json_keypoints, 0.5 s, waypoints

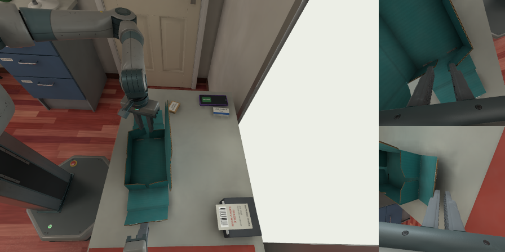R 575 -252 68, -6 60 -80, 8 -79 -60, 10. L 537 125 78, 2 -1 -100, -97 25 -2, 34. Base. Camera 667 -285 713, 7 55 -83, 100 -2 8
{"right": {"points": [582.2, -323.9, 163.4, 574.2, -240.1, 76.6, 576.5, -263.8, 58.7]}, "left": {"points": [533.9, 125.8, 198.0, 510.3, 131.6, 77.4, 562.8, 117.9, 78.6]}, "base": [0.0, 0.0, 0.000]}

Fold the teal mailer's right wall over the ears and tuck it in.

{"right": {"points": [583.3, -295.3, 168.1, 571.6, -182.7, 112.7, 577.6, -235.4, 57.4]}, "left": {"points": [532.6, 125.8, 189.8, 507.6, 131.5, 69.3, 561.7, 117.5, 70.4]}, "base": [0.0, -0.2, 0.000]}
